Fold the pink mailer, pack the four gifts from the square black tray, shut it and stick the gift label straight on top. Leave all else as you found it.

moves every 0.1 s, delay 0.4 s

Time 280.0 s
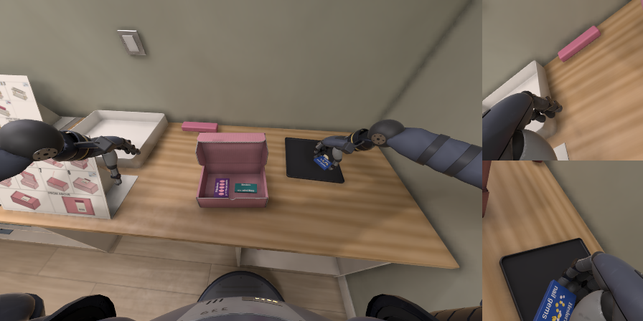C549 R578616350501600494459506591055t515510624i521579625m504580625r487578622l472575609e634555267 L413597330500600500500500400096t515512623i521394624m504394625r487393621l472395602e363554243 E500549

R450494463495512499500e487499528
R447495467496511500500e479499538
R443496471498509500500t499519498r501497500e471499547
R438497476503507499500e458501557
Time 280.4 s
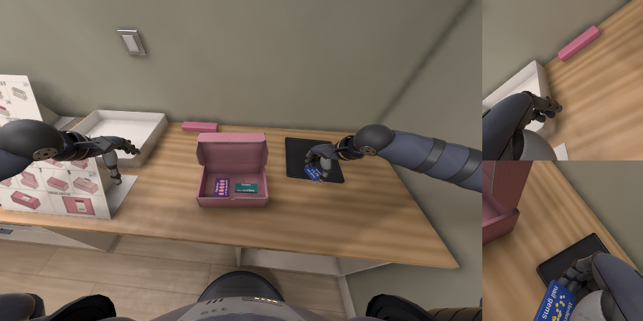C549 R564613336500599485473514595055t515510624i521579625m504580625r487578622l472575609e634554268 L413597330500600500500500400096t515512623i521394624m504394625r487393621l472395602e363554243 E500549

R434497481507506499500e444504562
R432497485510506500500e430505561
R431498488511505500500
R430499490512504500500
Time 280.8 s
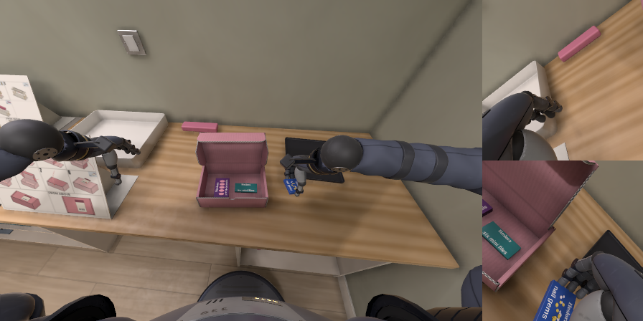C549 R537611321499599484488516598055t515510624i521579625m504580625r487578622l472575609e620554290 L413596330500600500500500400096t515512623i521394624m504394625r487393621l472395602e363554243 E500549

R430498493513504500500e404497533
R435498501514503500500e411486520
R443500510513502500500e428490508
R462510524509501500500e461501502
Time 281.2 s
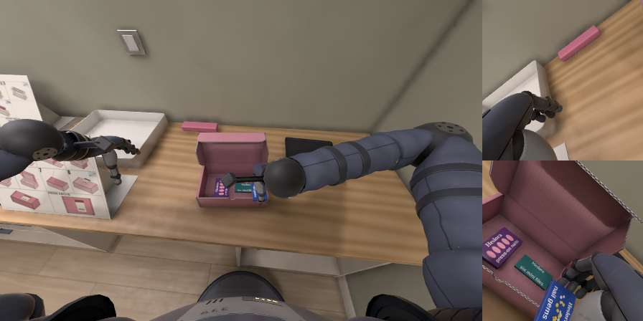C549 R508610316499600500496500600055t515510624i521579625m504580625r487578622l472575609e587557314 L413597330500600500500500400096t515512623i521394624m504394625r487393621l472395602e363554242 E500549

R481518537505501500500e488506500
R494526538501500501500e503516499
R498530532497499501500e509519499
R499531523492499501500
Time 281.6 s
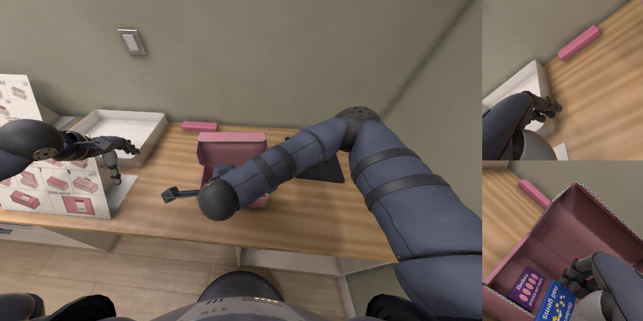C549 R484611322500598518500482598055t515510624i521579625m504580625r487578622l472575609e558554319 L413596330500600500500500400096t515512623i521394624m504394625r487393621l472395602e364554243 E500549

R499530517489500500500
R501528511490500500500
R502526506492500501500
R501522503495500501500
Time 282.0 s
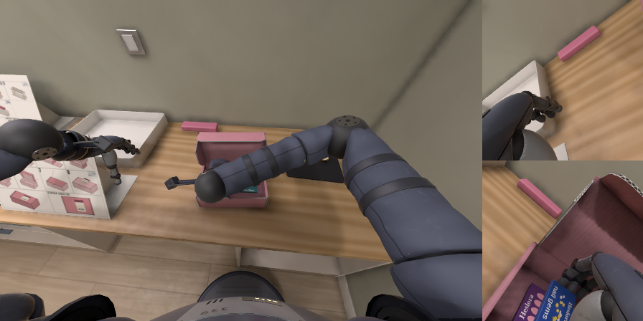C549 R481622335500599514500486599055t515510624i521579625m504580625r487578622l472575609e559560319 L413596330500600500500500400096t515512623i521394624m504394625r487393621l472395602e363554242 E500549

R500518502497500500500
R500511501498500500500
hold
hold
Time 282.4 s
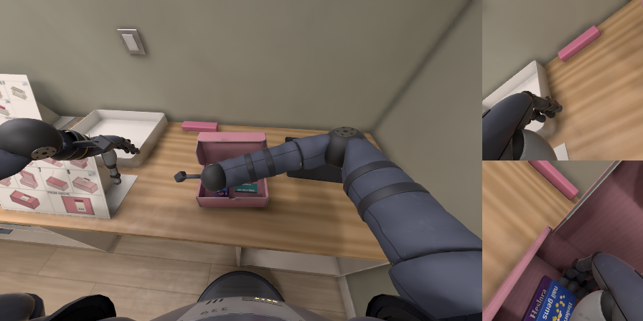C549 R481634338500600502500498600055t515510624i521579625m504580625r487578622l472575609e560567318 L413596330500600500500500400096t515512623i521394624m504394625r487393621l472395602e363554242 E500549

hold
hold
hold
hold
hold
